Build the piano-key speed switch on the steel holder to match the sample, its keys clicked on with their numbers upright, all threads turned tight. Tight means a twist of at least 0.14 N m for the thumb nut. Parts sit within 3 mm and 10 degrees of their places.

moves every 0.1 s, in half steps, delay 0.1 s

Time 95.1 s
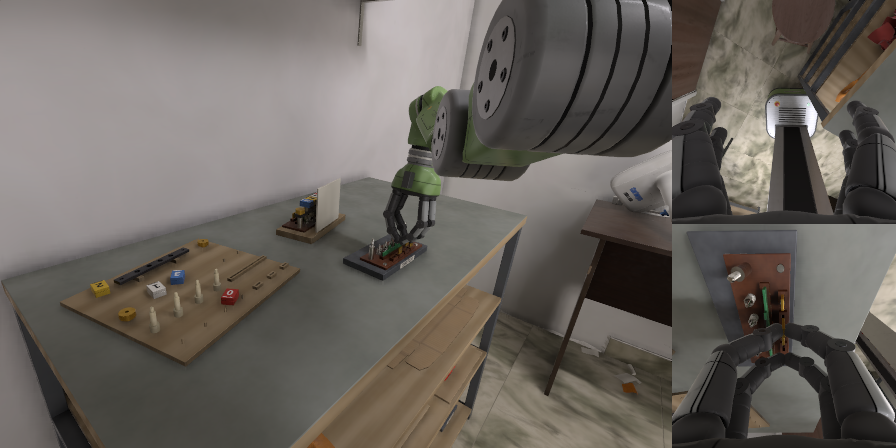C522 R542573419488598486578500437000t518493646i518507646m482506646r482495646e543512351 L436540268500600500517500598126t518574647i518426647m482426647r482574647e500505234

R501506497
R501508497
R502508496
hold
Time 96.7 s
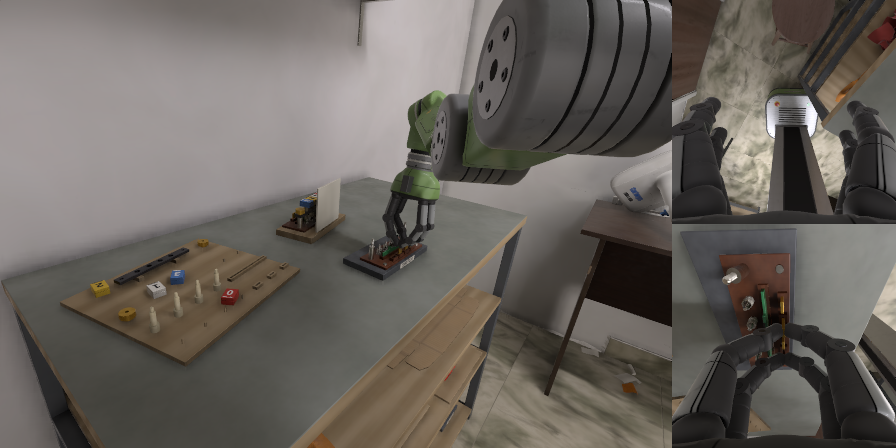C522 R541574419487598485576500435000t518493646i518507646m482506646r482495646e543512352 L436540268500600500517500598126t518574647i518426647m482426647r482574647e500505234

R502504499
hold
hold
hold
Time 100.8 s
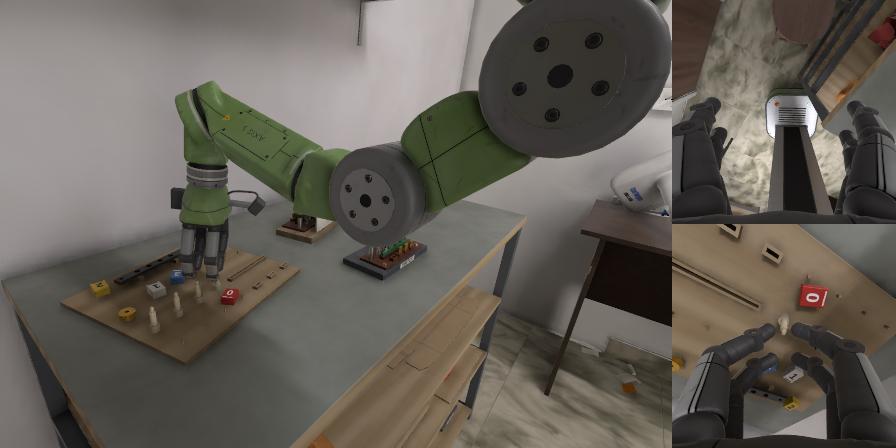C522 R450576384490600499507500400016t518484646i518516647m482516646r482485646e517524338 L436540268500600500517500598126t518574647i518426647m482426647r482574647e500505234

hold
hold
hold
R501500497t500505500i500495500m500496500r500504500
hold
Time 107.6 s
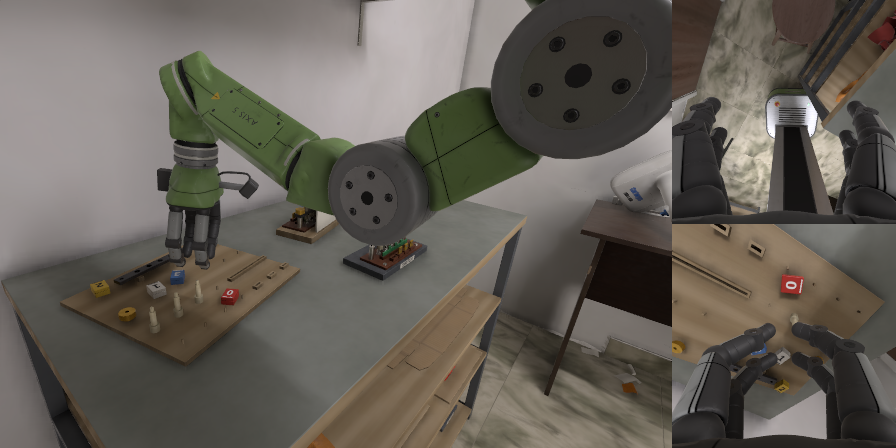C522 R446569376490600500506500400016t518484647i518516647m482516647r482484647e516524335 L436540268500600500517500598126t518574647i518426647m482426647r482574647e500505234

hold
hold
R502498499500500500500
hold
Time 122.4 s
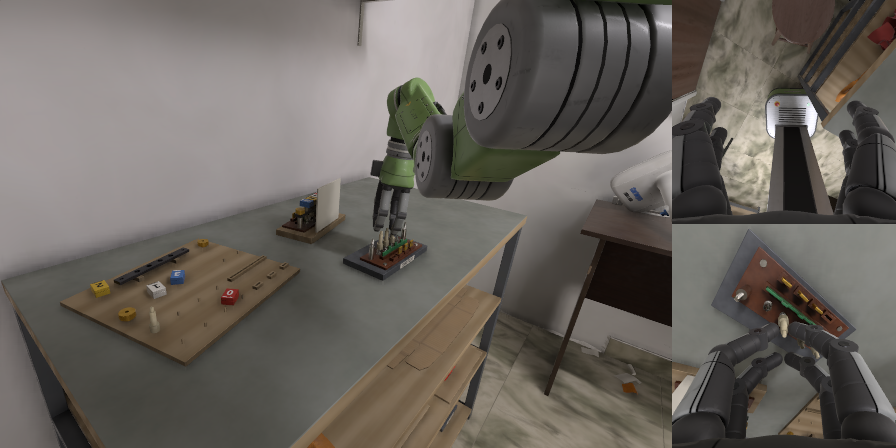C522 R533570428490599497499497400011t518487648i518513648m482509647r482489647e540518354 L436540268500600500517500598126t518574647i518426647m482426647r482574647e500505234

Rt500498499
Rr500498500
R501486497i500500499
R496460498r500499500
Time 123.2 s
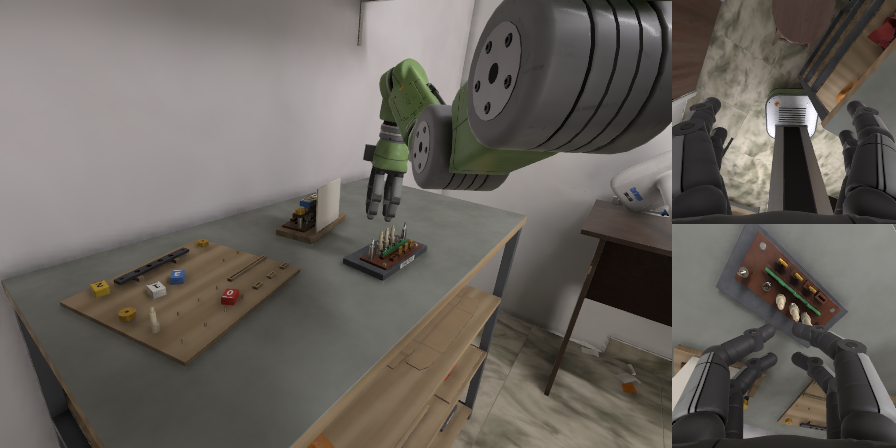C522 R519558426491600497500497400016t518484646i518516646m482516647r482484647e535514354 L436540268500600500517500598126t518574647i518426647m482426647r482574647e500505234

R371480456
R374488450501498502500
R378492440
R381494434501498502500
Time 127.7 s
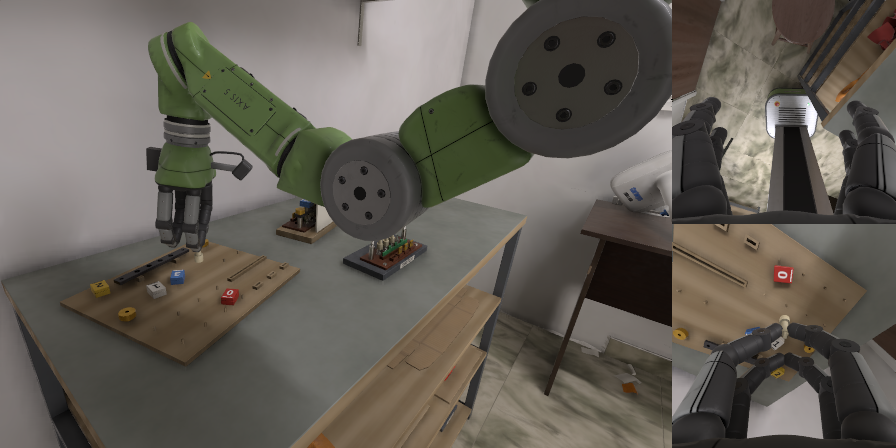C522 R453557385490599499505500400003t518492646i518511646m482506645r482494645e516521339 L436540268500600500517500598126t518574647i518426647m482426647r482574647e500505234

R592486599502502499500
R598490593
R601492586502502499500
R608494582
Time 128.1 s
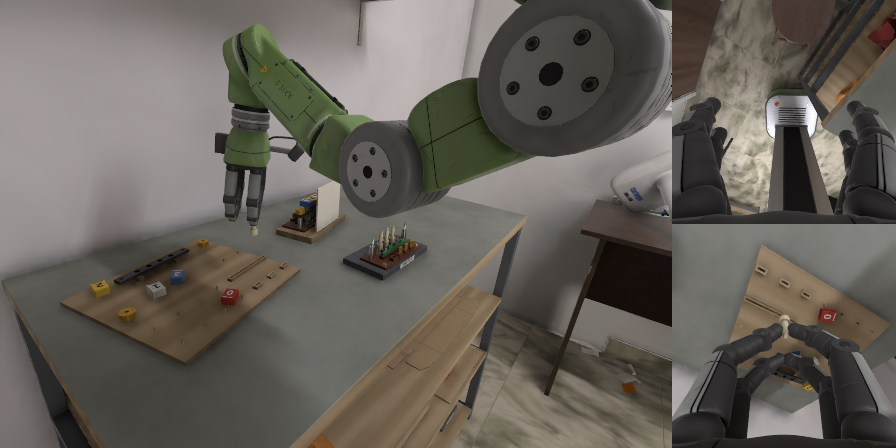C522 R472555405489599499504500400003t518492646i518511646m482506645r482494645e521518346 L436540268500600500517500598126t518574647i518426647m482426647r482574647e500505234

R609494577502502499500
R615498571501504497500
R616500565
R620502556e534484522 Le498502501
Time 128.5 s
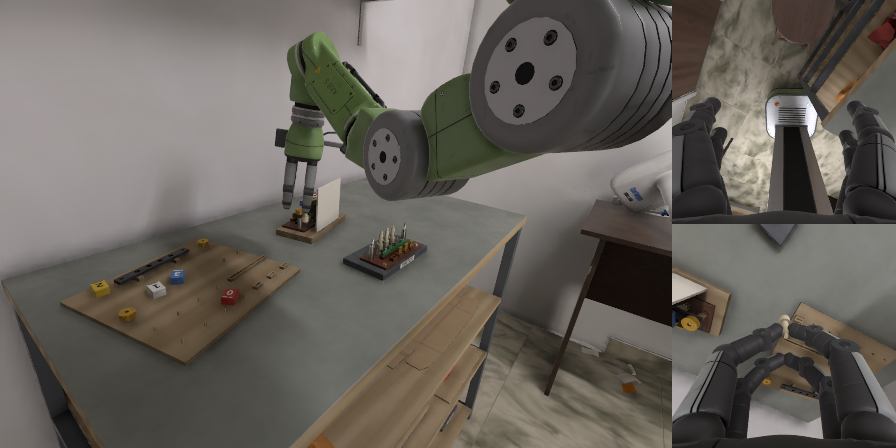C522 R495555420490599499502499400003t518493646i518511646m482506645r482494645e528516352 L436540268500600500517500598126t518574647i518426647m482426647r482574647e500505234

R623504550502502499500
R626508543
R625514537502502499500
R621524530
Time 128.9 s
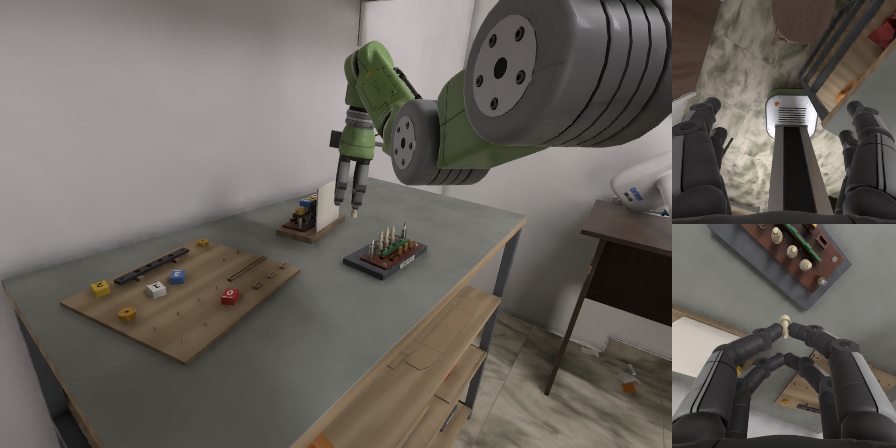C522 R517557429490599499501499400003t518493646i518511646m482506645r482494645e536514356 L436540268500600500517500598126t518574647i518426647m482426647r482574647e500505234

R608534521502502499500
R573540509
R536540502
R511526498
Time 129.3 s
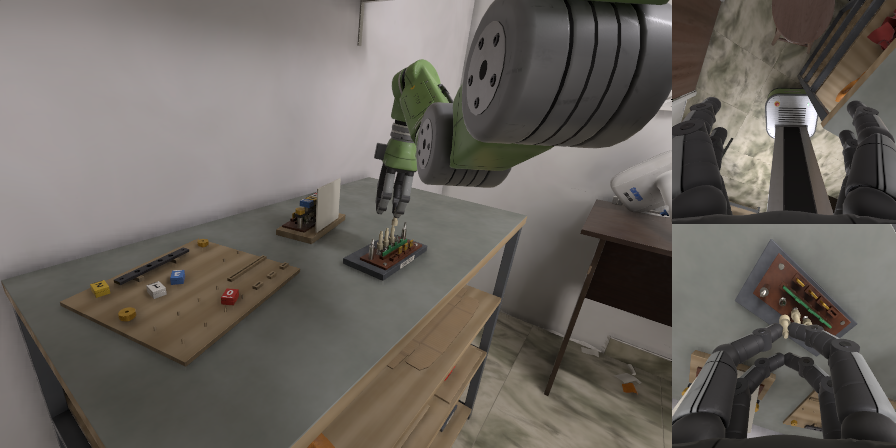C522 R536565433490599500500500400003t518493646i518511646m482506645r482494645e541516357 L436540268500600500517500598126t518574647i518426647m482426647r482574647e500505234

Rt500506498i500490496m500493497r500507497
Rt500503499i500493498m500496499r500504499
hold
R503500498t500504498
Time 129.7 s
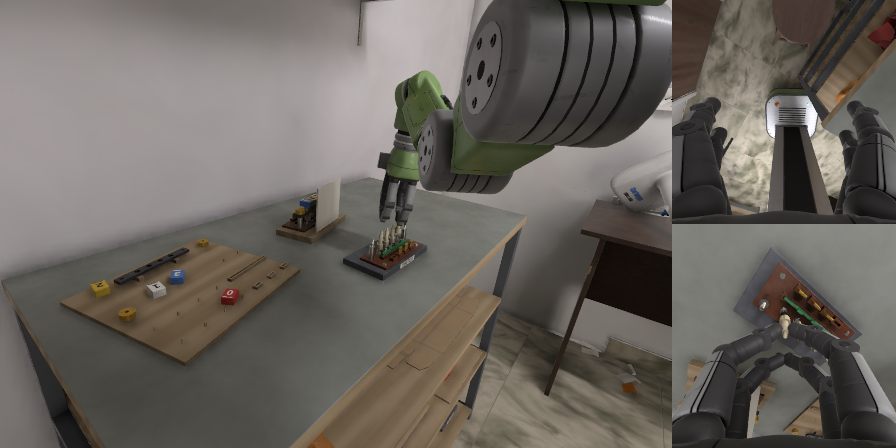C522 R537566433490600500500500400004t518492647i518511647m482506646r482494646e541517357 L436540268500600500517500598126t518574647i518426647m482426647r482574647e500505234

R502504499i500493497
R503506501498502501500
R502506499
R502506499
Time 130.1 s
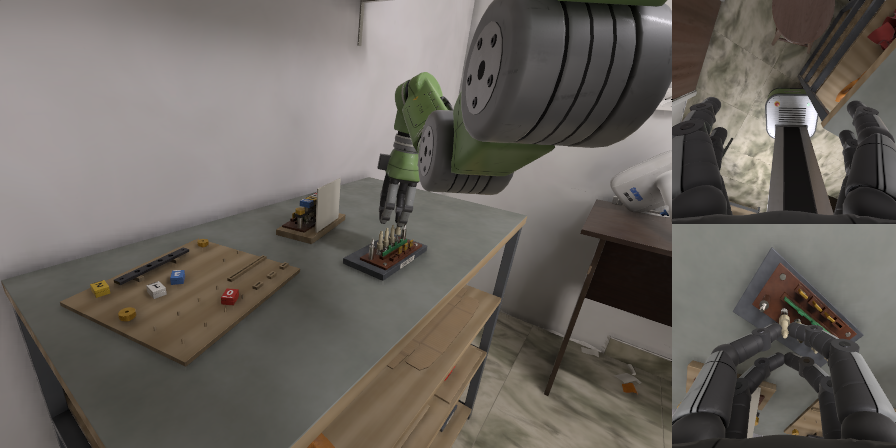C522 R537567433490599499499499400004t518491647i518511647m482506646r482494646e541517357 L436540268500600500517500598126t518574647i518426647m482426647r482574647e500505234

R501508497
R501510497
hold
hold
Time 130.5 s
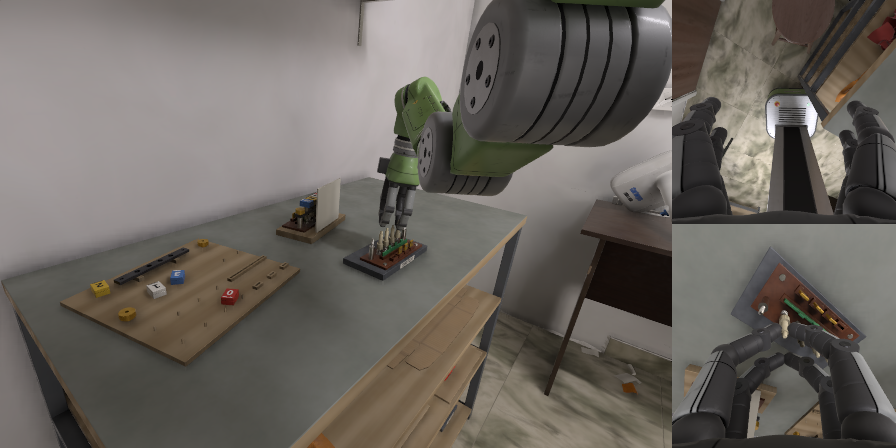C522 R537570433490599499499499400004t518491647i518511646m482506646r482494646e541518357 L436540268500600500517500598126t518574647i518426647m482426647r482574647e500505234

R502498499
hold
Rt500504498i500495498m500497498r500503498
Rt500501499i500498499m500499499r500501499
Rt500499500i500501500m500501500r500499500
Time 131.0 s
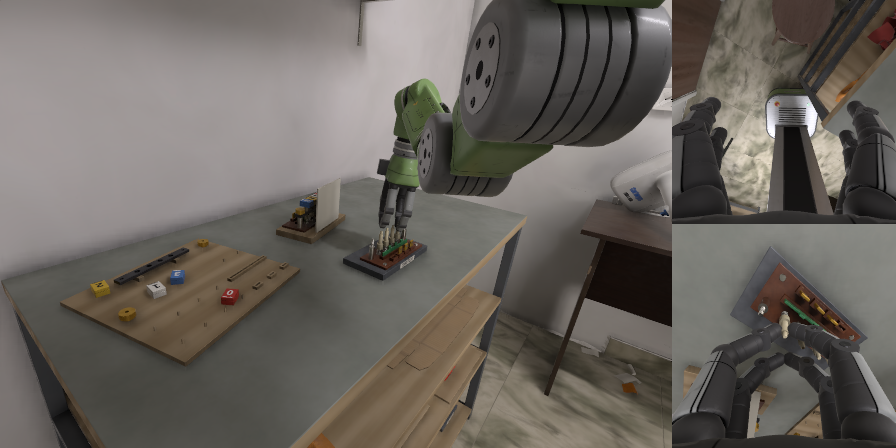C522 R537570433490599499499499400005t518491647i518512647m482507646r482493646e541518357 L436540268500600500517500598126t518574647i518426647m482426647r482574647e500505234

Rt500499500i500501500m500501500r500499500
Rt500498500i500502500m500502500r500498500
Rt500497500i500502500m500503500r500497500
Rt500494500i500505500m500507500r500493500
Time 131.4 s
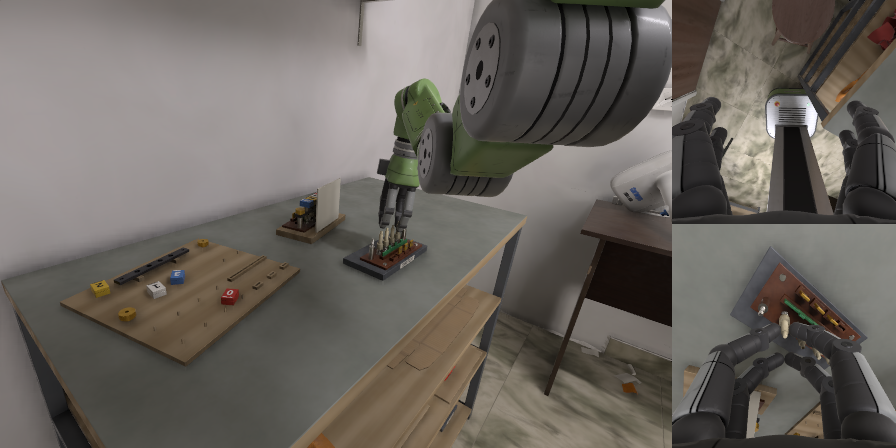C522 R537570433490599499499499400009t518489647i518513647m482509646r482491646e541518357 L436540268500600500517500598126t518574647i518426647m482426647r482574647e500505234

Rm500507501r500493501
Ri500502500
hold
R501494497i500499500
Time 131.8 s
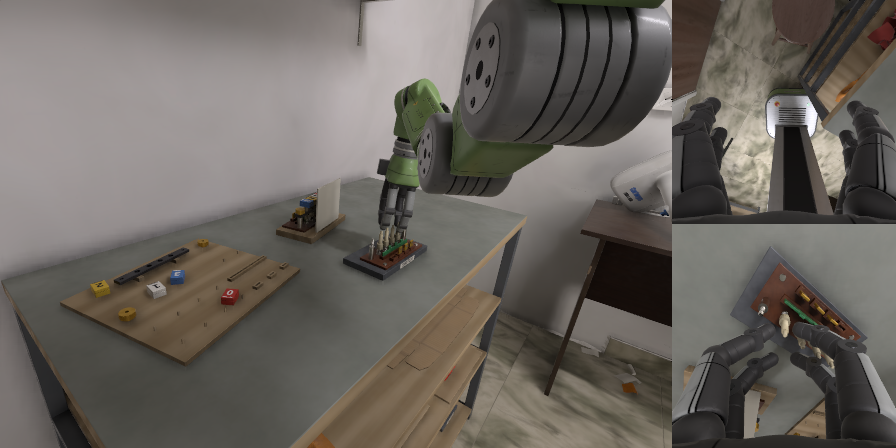C522 R537570433490599499499499400017t518484647i518517647m482515647r482485647e541518357 L436540268500600500517500598126t518574647i518426647m482426647r482574647e500505234

R500474496500498500500m500501500r500499500
R490452495500496500500
R451444485501486497500
R410450470501474497500
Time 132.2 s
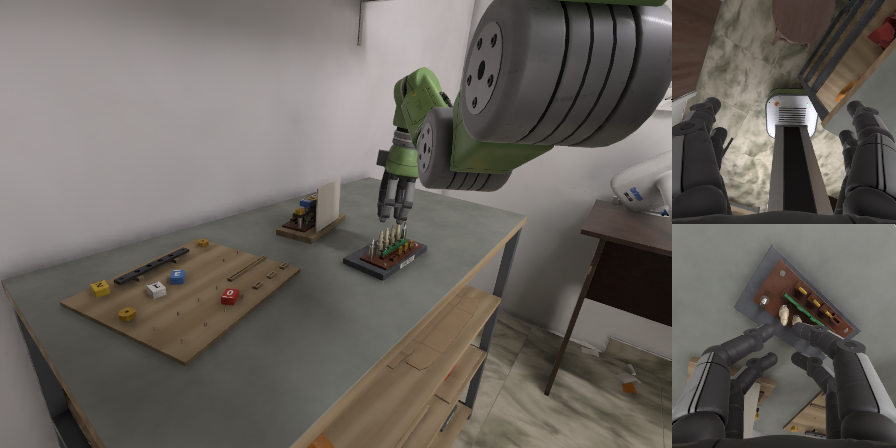C522 R533562432490600499503500400017t518484647i518516647m482516647r482484647e539515357 L436540268500600500517500598126t518574647i518426647m482426647r482574647e500505234

R384462462501468497500
R374474461499466498500
R371486461498464497500
R371490461501464497500
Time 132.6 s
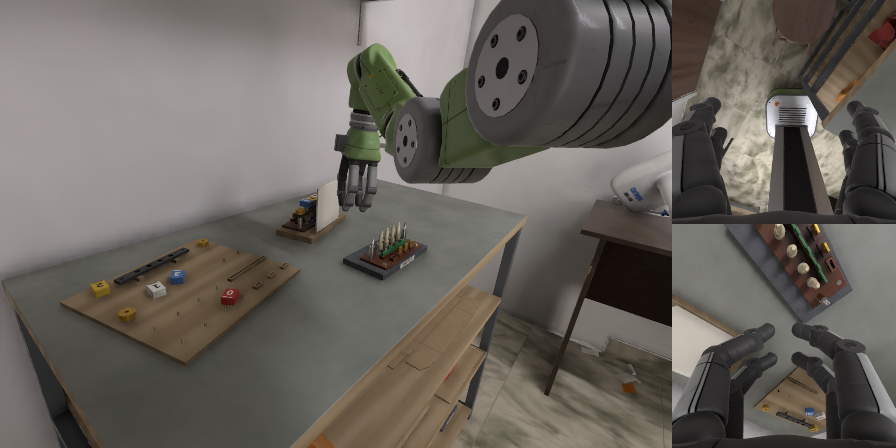C522 R504556424494600497530499405017t518484647i518516647m482516647r482484647e531513354 L436540268500600500517500598126t518574647i518426647m482426647r482574647e500505234

R371494461502464499500
R374496461502464499500
R373500460500464500500
R373502460502464499500
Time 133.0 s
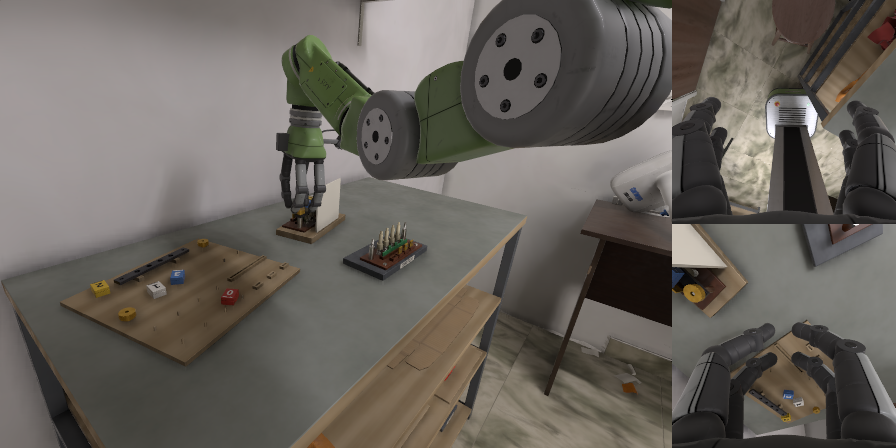C522 R481556417497600497551499414017t518484647i518516647m482516647r482484647e520512354 L436540268500600500517500598126t518574647i518426647m482426647r482574647e500505234

R373508460502464499500
R373510460503464501500
R373514460503464501500
R374518461503464501500
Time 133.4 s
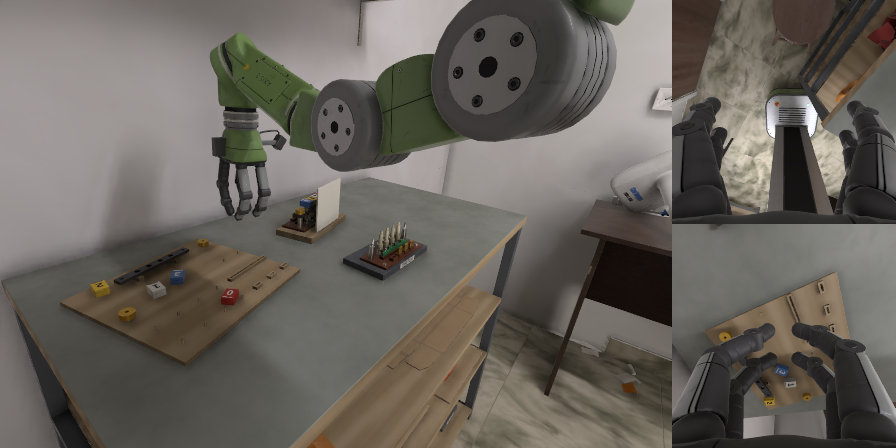C522 R454559409499600498571499430017t518484647i518516647m482516647r482484647e507509355 L436540268500600500517500598126t518574647i518426647m482426647r482574647e500505234

R377526462503466501500
R380534463503466501500
R391548466504470502500
R407560470504474502500
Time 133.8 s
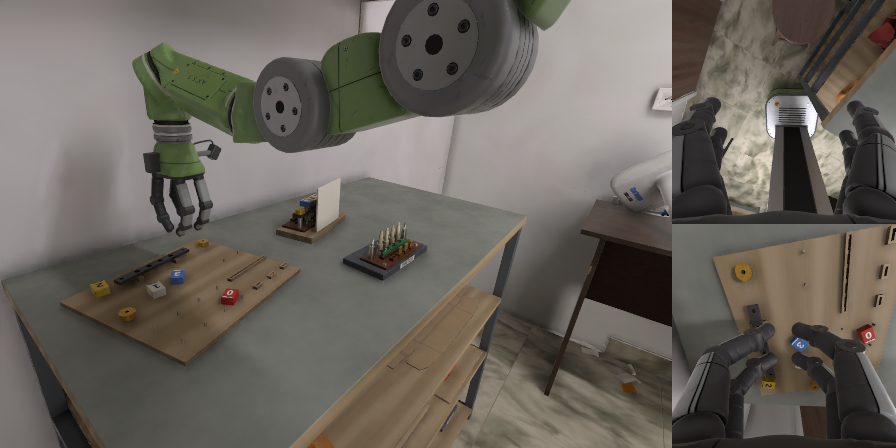C522 R427568401501600499587498451017t518484647i518516647m482516647r482484647e491504356 L436540268500600500517500598126t518574647i518426647m482426647r482574647e500505234

R444560480502484503500
R476548491
R497528499
R503508501502500503500
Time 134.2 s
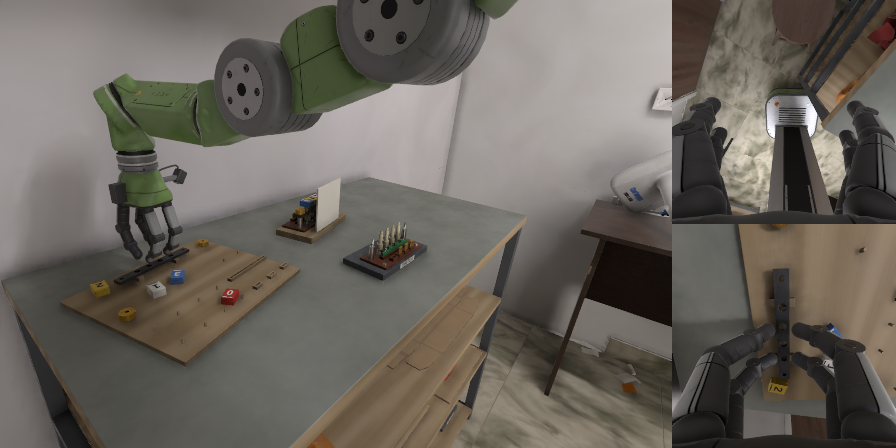C522 R421576400501600500589499455017t518484647i518516647m482516647r482484647e484502357 L436540268500600500517500598126t518574647i518426647m482426647r482574647e500505234

hold
hold
R501510497t500498500i500502500m500502500r500498500e498514501
R501520497t500496500i500504500m500505500r500496500e498514501
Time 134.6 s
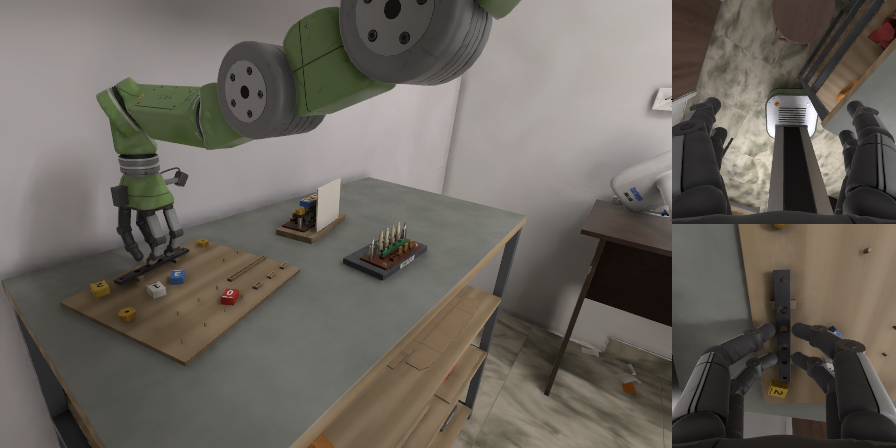C522 R421577400500600500590500455017t518483647i518516647m482516647r482484647e485503357 L436540268500600500517500598126t518574647i518426647m482426647r482574647e500505234

R503522498i500504500r500496500
R502514499
R503512498
hold
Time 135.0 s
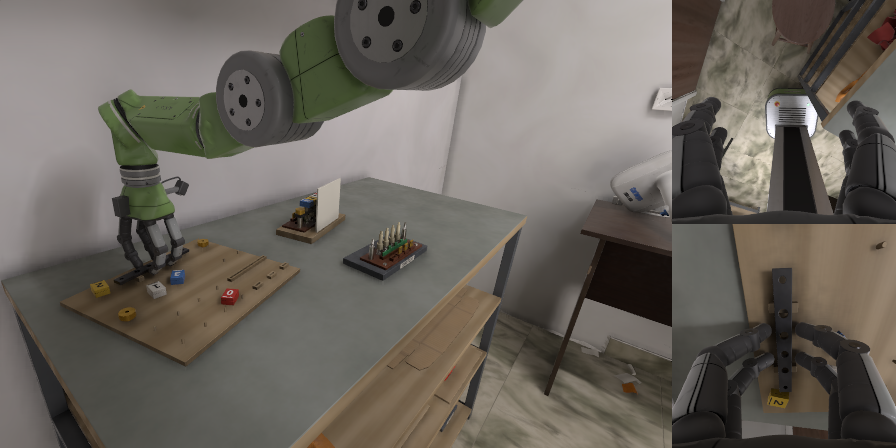C522 R421582400500600500590500455025t518480647i518520647m482521647r482480647e484505357 L436540268500600500517500598126t518574647i518426647m482426647r482574647e500505234

R502498499
hold
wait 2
Rt500506500i500495500m500494500r500506500
hold
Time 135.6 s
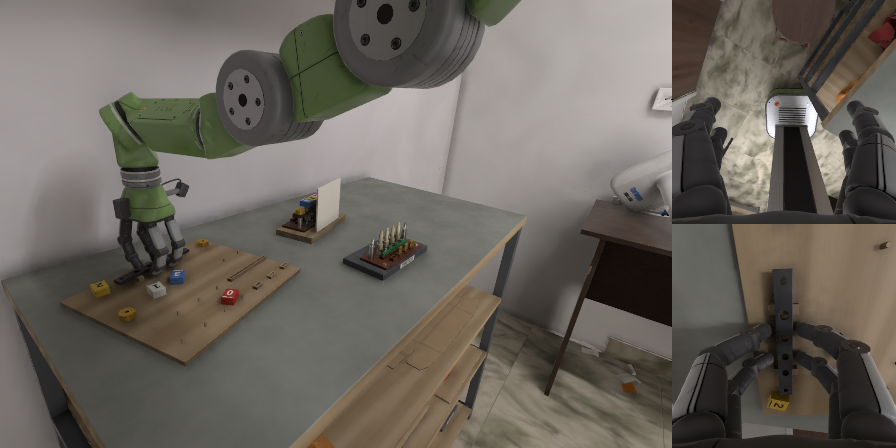C522 R421582400500600500590500455023t518481647i518520647m482520647r482481647e484504357 L436540268500600500517500598126t518574647i518426647m482426647r482574647e500505234

Rt500506500i500495500m500494500r500506500
Rt500506500i500494500m500494500r500506500
Rt500502499i500498499m500498499r500502499
Rt500506497i500491496m500490496r500509496
Rt500511494i500483492m500483492r500516492
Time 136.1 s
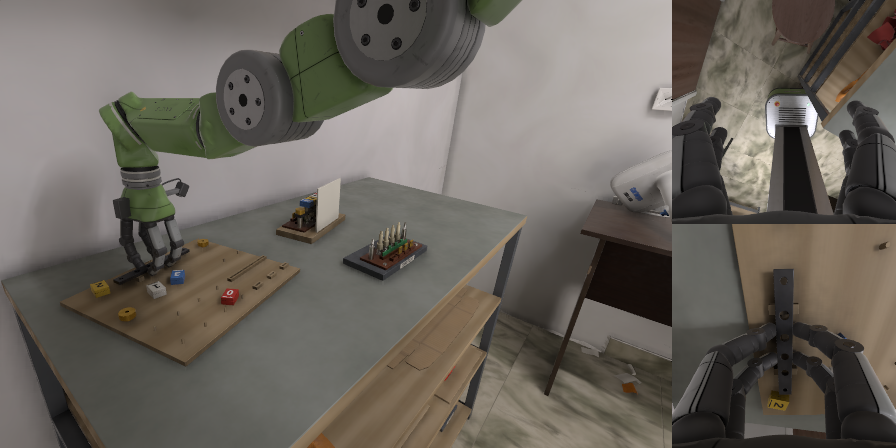C522 R421582400500600500590500455014t518486647i518516647m482515647r482486647e484504357 L436540268500600500517500598126t518574647i518426647m482426647r482574647e500505234

Rt500514493i500479490m500479490r500521490
R506484499i500480491r500520491
R512460500m500480491
R538440510500502500500t500513495
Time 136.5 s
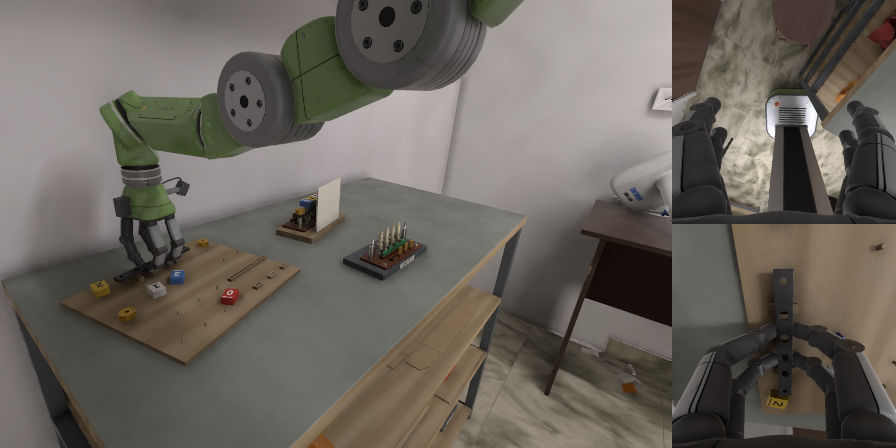C522 R422579400500600500590500455012t518487646i518515646m482514646r482487646e486505356 L436540268500600500517500598126t518574647i518426647m482426647r482574647e500505234

R577434524500506500500
R609442534500508500500
R627454540499508498500
R631468540499508498500
